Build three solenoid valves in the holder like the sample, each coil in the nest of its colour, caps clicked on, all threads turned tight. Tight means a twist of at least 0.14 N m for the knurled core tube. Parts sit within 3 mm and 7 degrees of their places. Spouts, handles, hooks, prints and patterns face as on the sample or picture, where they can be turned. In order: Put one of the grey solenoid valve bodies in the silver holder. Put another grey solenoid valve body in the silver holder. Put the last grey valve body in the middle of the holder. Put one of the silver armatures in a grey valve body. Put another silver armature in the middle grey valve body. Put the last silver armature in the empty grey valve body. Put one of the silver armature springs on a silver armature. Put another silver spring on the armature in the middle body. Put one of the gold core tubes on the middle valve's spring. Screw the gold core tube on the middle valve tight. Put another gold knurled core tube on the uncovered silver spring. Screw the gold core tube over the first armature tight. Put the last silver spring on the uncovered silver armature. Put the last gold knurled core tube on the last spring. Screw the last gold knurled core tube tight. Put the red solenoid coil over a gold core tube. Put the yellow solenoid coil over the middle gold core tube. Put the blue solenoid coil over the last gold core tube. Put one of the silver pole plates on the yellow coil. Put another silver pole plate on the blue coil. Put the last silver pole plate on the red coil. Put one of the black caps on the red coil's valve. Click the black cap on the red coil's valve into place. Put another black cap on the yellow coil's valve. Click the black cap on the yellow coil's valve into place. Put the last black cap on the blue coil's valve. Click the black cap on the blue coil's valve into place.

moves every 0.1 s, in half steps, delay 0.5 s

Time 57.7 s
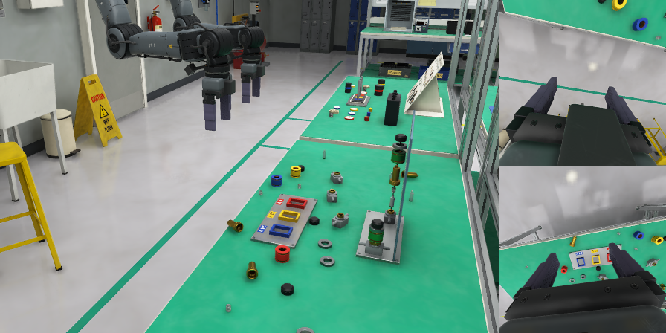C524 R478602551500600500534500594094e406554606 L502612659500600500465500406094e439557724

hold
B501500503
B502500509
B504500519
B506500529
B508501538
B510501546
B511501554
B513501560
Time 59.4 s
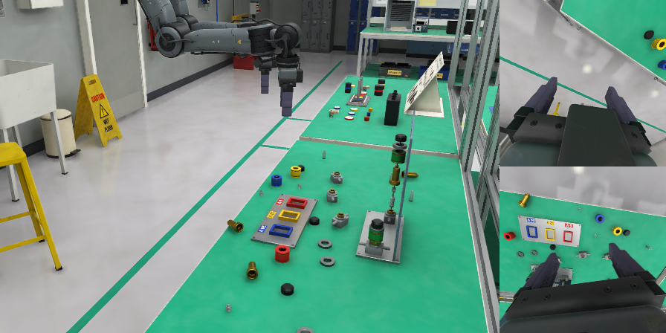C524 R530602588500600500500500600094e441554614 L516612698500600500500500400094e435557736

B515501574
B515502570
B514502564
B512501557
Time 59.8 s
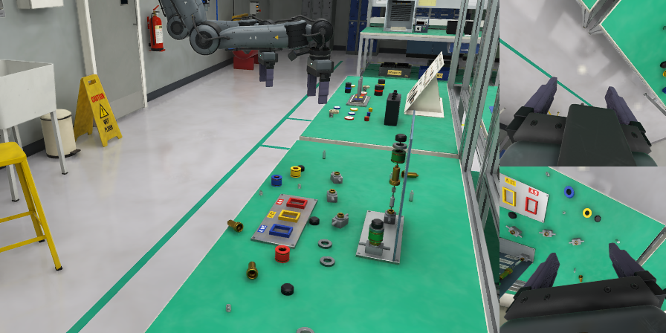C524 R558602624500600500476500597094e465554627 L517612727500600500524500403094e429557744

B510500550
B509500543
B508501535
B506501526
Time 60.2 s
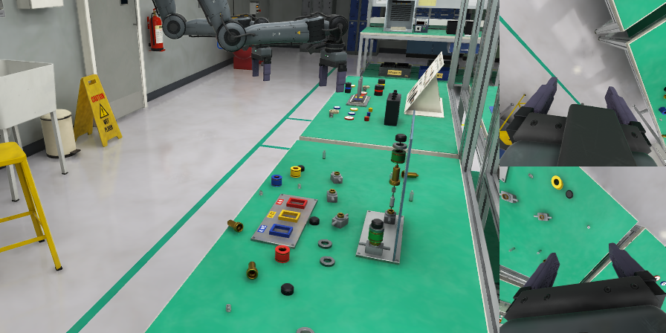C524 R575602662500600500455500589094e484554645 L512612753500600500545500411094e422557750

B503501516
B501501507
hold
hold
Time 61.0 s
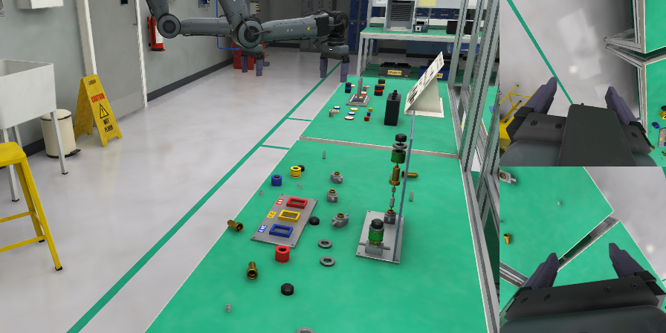C524 R582602696500600500439500579094e497554665 L503612774500600500561500421094e415557755

R507498500499496497500
R519494500498490492500
R533488499495482485500
R545484499492472479500
R556478501492464474500
R562474505490456470500
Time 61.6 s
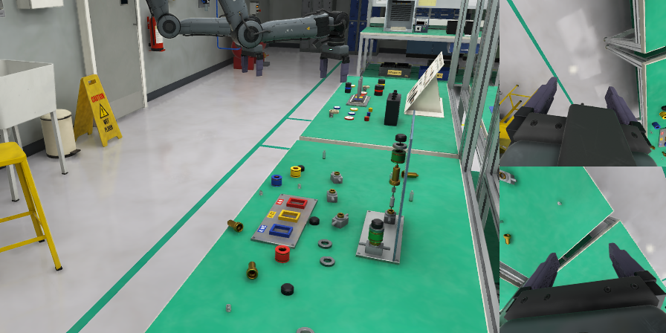C524 R582602696500600500439500579094e497554665 L503612773500600500561500421094e415557755

R567468513488448467500
R566466519488440467500e534482455
R559468522485434467500e539478449
R549472523484432469500e539476444
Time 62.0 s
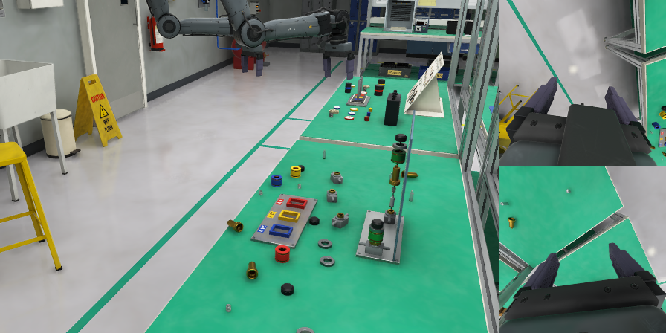C524 R589600696511599497429510570094e500553662 L503612773500600500561500421094e415557755

R537478520483430473500e538472439
R523482512486434477500e538464434
R514486499487440483500e536458430
R506490483490448489500e535452428
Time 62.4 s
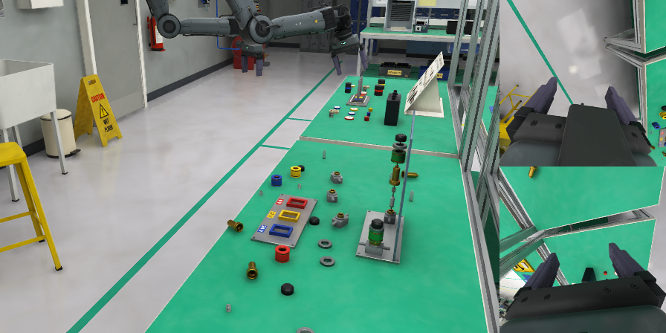C524 R603593698535593497413534536094e507550654 L503612774500600500561500421094e415557755

R504488467494460494500e532446426
R502486452497472498500e530440425
R502484440499480502500e526434424
R498480431500488504500e520428425
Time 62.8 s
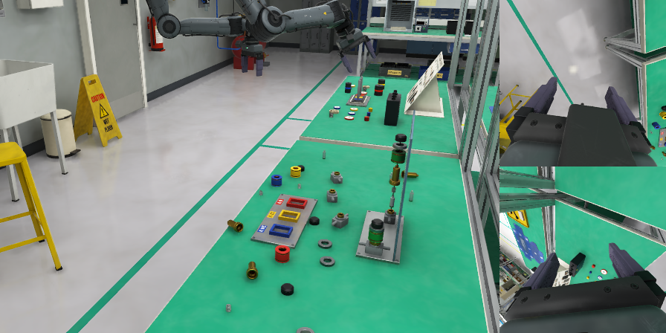C524 R611588703553584509417554485094e516544640 L503612773500600500561500421094e415557755

R492480425500494507500e516422428
R485484418500496512500e511420432
R477486411499498516500e507418436
R471484407497502520500e501416442
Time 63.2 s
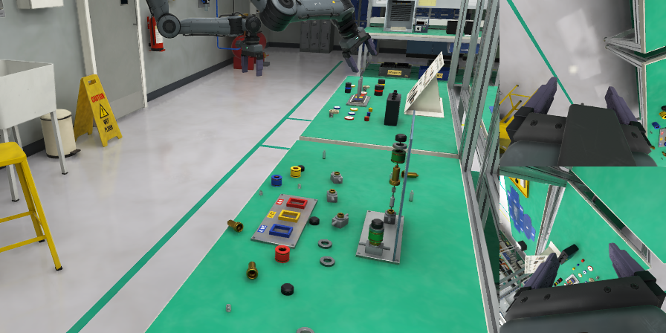C524 R612586696553582521430557457094e523532624 L503612773500600500561500421094e415557755

R464484403495504520500e498410447
R459484399494508522500e493412454
R455482397493510524500e491416461
R452480398491512525500e486416466
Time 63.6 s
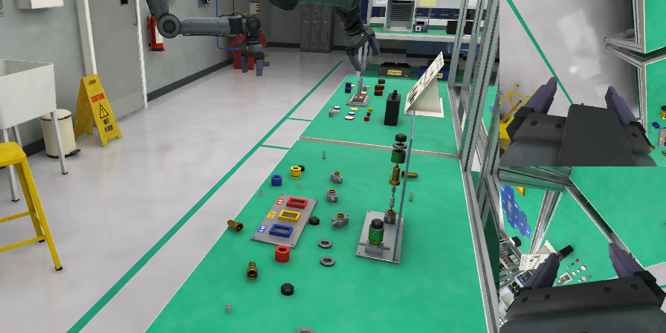C524 R611582679547585524430553452094e526515608 L503612773500600500561500421094e415557755

R451476400491516525500
R448472405493518524500
R450472413492518521500
R452472419490518520500
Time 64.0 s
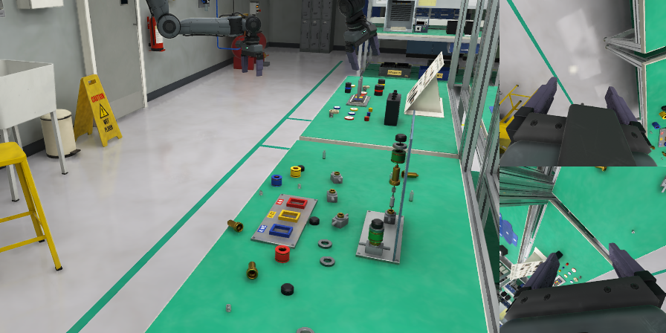C524 R603578658535592520421540454094e525496596 L503612773500600500561500421094e415557755

R454472430493518519500
R459472437494518517500
R464474447494516513500
R470478458494512510500
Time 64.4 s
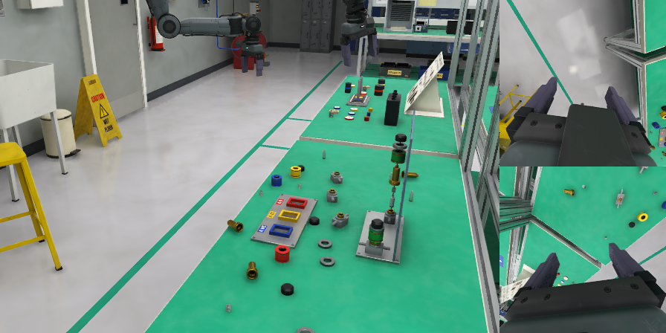C524 R592573636519597511410522462094e522478589 L503612773500600500561500421094e415557755

R476482466495510509500
R482488475497508505500
R490494487500504504500
hold
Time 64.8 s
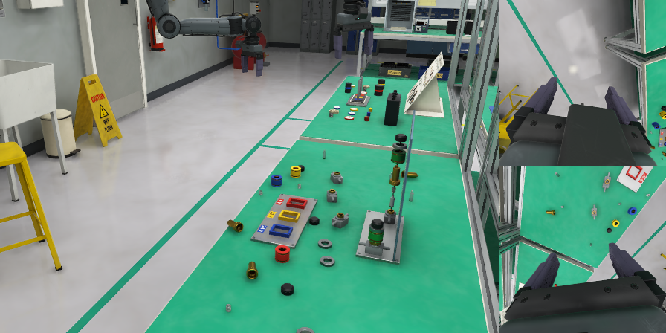C524 R582566620507600504404507474094e518465587 L503612773500600500561500421094e415557755

R500500500500500500500
hold
hold
hold
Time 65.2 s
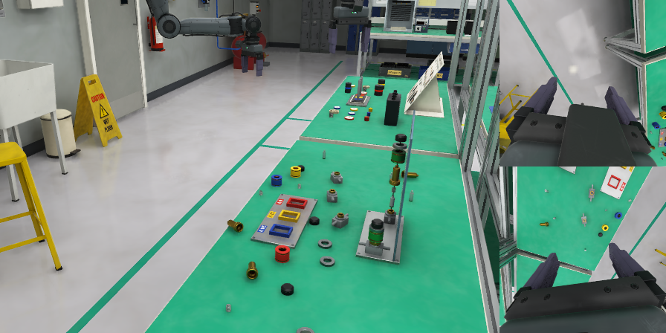C524 R576562612501600500402501482094e515459586 L503612773500600500561500421094e415557755

R502502501 L500504500
R500510500e500512500 L500510500e500510500
R500518500e498520499 L500516500e500518500
R500524500e500526500 L500522500e500526500
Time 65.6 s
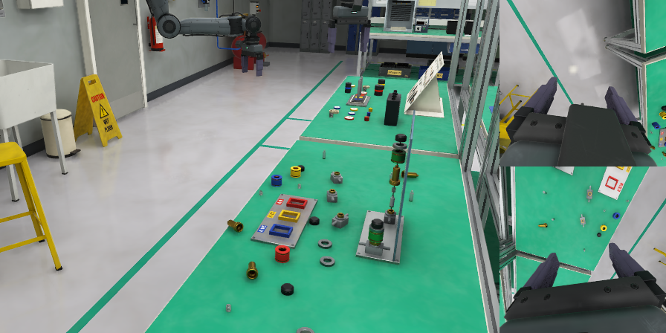C524 R575562611500600500402500483094e515458586 L503612773500600500561500421094e415557755

R500528500e500530500 L500530500e500532500
R500536500e500538500 L500538500e500538500
R500542500e500542500 L498544499e500540500
R500548500e502544501 L500548500e500540500
R500550500e502544501 L500548500e500540500
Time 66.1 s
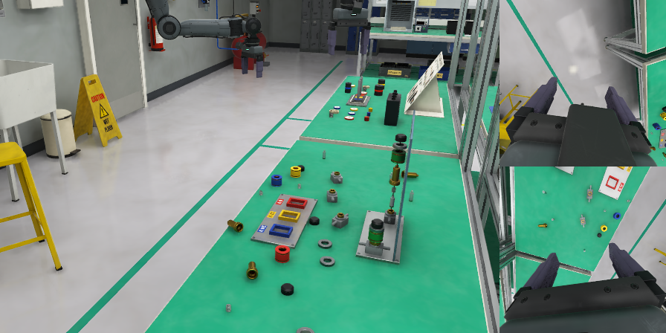C524 R575564612500600500402500483094e515461586 L503615773500600500561500421094e415559755

R500546500e502544501 L500544500e500540500
R500540500e500542500 L500540500e500540500
R500540500e500540500 L500540500e500540500
R500540500e500540500 L500540500e500540500
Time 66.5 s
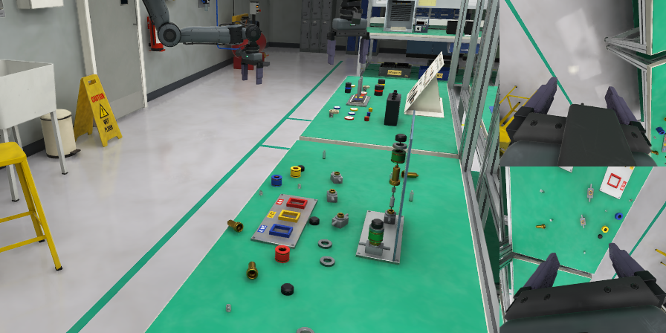C524 R576572612500600500402500483094e515469586 L503623773500600500561500421094e415567755

R500538500e500538500 L500538500e500540500
R500538500e500538500 L500538500e500540500
R500538500e500540500 L500538500e500540500
R500542500e500542500 L500542500e500540500
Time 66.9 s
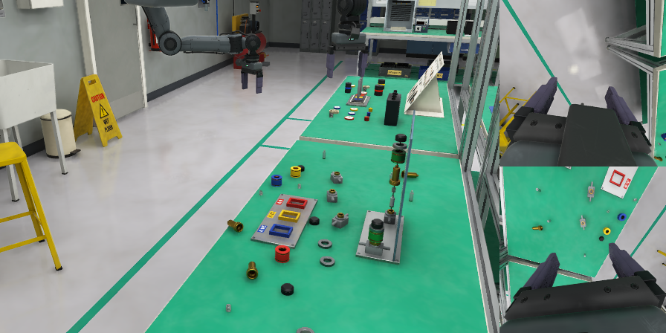C524 R576583612500600500402500483094e515478586 L503633773500600500561500421094e415576755

R500540500e500540500 L500540500e500540500
R500538500e500538500 L500538500e500540500
R500538500e500538500 L500538500e500540500
R500542500e500540500 L500542500e500540500
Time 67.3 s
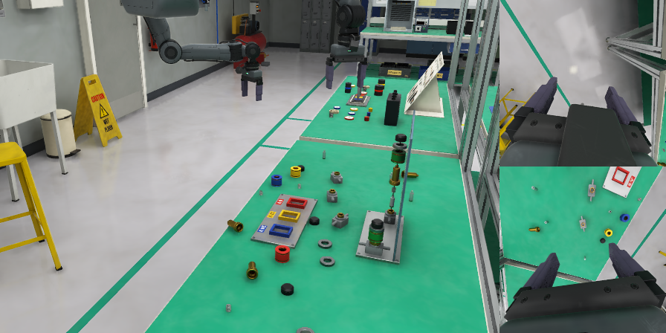C524 R576591612500600500402500483094e515487586 L503642773500600500561500421094e415585755

R500540500e500540500 L500542500e500540500
R500538500e500540500 L500538500e500540500
R500538500e500540500 L500536500e500540500
R500542500e500542500 L500540500e500540500
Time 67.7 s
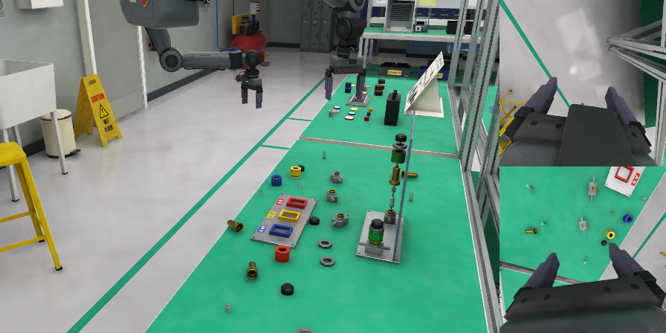C524 R576600612500600500402500483094e515496586 L503651773500600500561500421094e415594755

R500542500e500540500 L500542500e500540500
R500538500e500538500 L500540500e500540500
R500538500e500540500 L500540500e500540500
R500538500e500540500 L500538500e500540500
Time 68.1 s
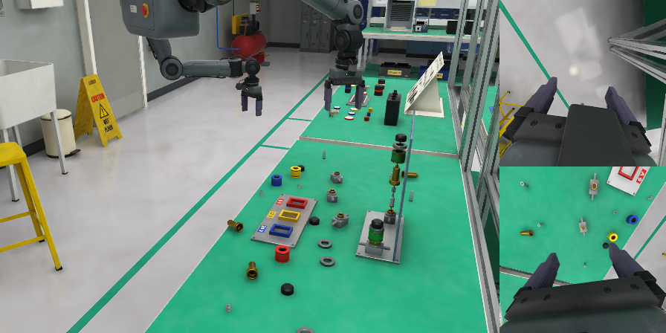C524 R576609612500600500402500483094e515505586 L503660773500600500561500421094e415603755

R499540502e500540500 L500538500e500540500
R500540500e500540500 L500540500e500540500
R500540500e500540500 L500540500e500540500
R500538500e500538500 L500538500e500540500
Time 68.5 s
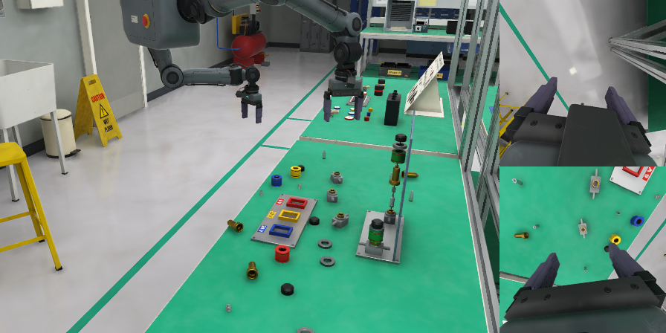C524 R576618611500600500402500483094e515514586 L503668773500600500561500421094e415612755

R500540500e500540500 L500540500e500540500
R500540500e500540500 L501540498e500540500
R500540500e500540500 L500540500e500540500
R500540500e500540500 L500540500e500540500
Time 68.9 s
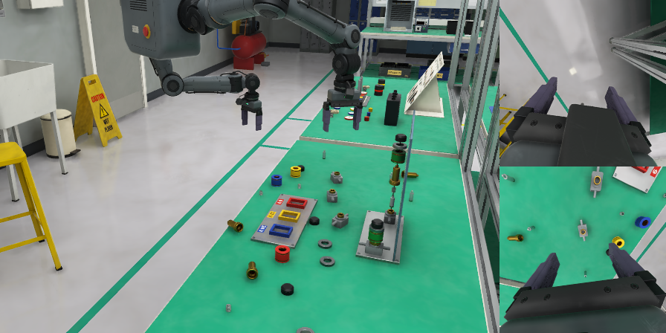C524 R575627612500600500402500483094e515523586 L503677773500600500561500421094e415621755

R500540500e500540500 L500540500e500540500
R500538500e500538500 L500538500e500540500
R500532500e498536499 L500534500e500540500
R500526500e497534501 L500526500e500540500
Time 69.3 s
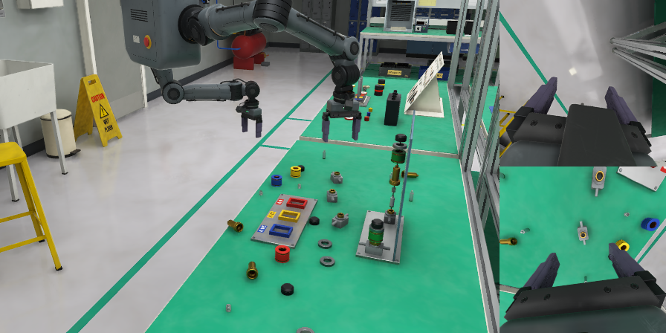C524 R575636612500600500402500483094e515532586 L503686773500600500561500421094e415629755

R500520500e498524499 L500520500e500530500
R500514500 L500512500e500514500
L500506500e500504500
hold
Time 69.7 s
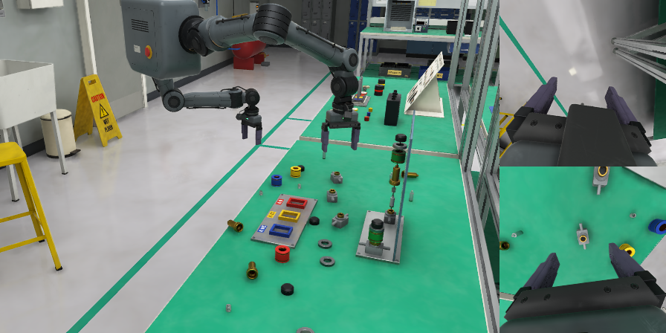C524 R575645612500600500402500483094e515540586 L503695773500600500561500421094e415638755

hold
L500502500
hold
R500502500500500500460
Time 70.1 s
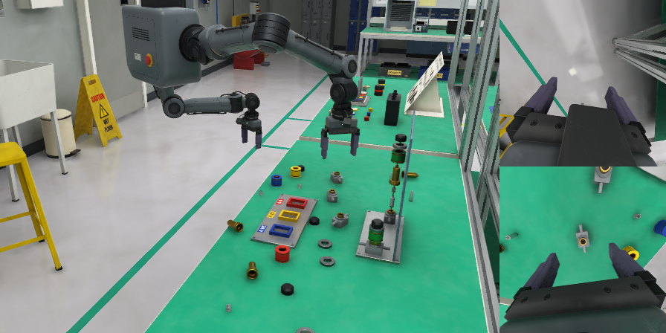C524 R575649612500600500402500483094e515546586 L503699773500600500561500421094e415645755

R501514498500500500460
R499530497500500500460
R498544499
R499552502
R499542502500500500465
R500526500
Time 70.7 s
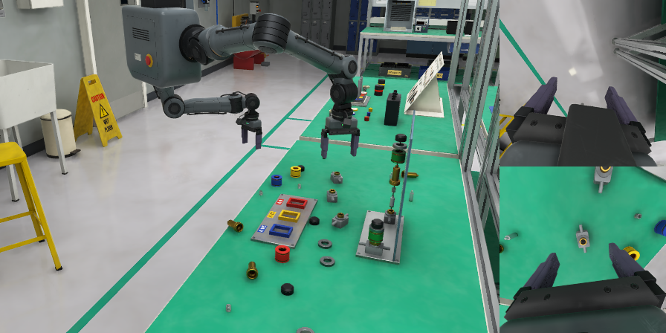C524 R575649612500600500402500483094e515546586 L503700773500600500561500421094e415645755

hold
hold
hold
hold
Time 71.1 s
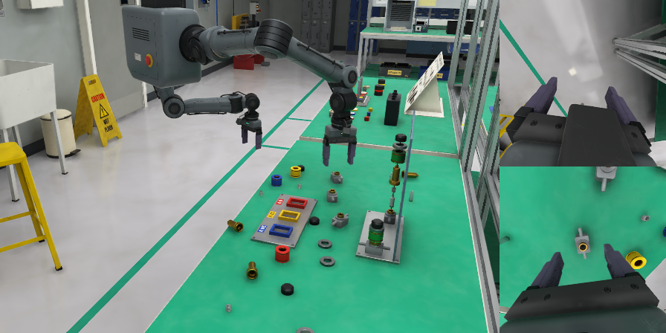C524 R575658611500600500402500483070e517551586 L503700773500600500561500421094e415645755

R500502500
hold
hold
hold
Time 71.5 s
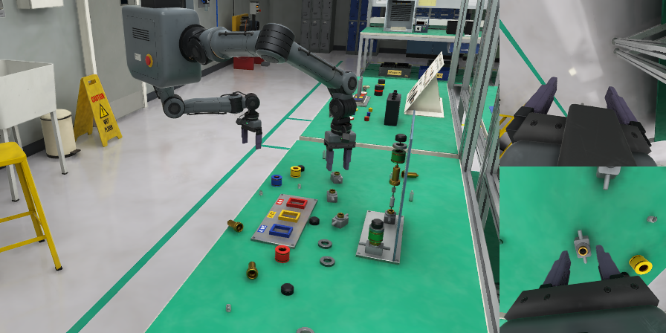C524 R575661611500600500402500483049e517553587 L503700773500600500561500421094e415645755

R500510500
R500522500
R499530502
R500532500
R500526500
